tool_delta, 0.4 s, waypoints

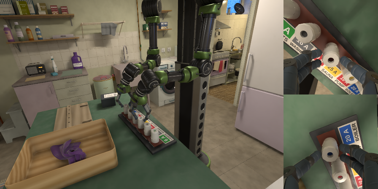R -137 429 889, 2 100 1, 97 -2 25, 36, tips 0 -28 145, 12 25 146, -12 25 146. L -36 430 712, 2 100 0, -94 2 33, 36, tips 0 27 145, 12 -26 146, -12 -26 146. Base. Camera 529, -3 38 93, 100 7 0

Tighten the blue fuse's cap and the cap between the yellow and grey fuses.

R500498502501499445497t500500500i500497501m500497501 L500502502499500446497i500503500m500503500 B500500500
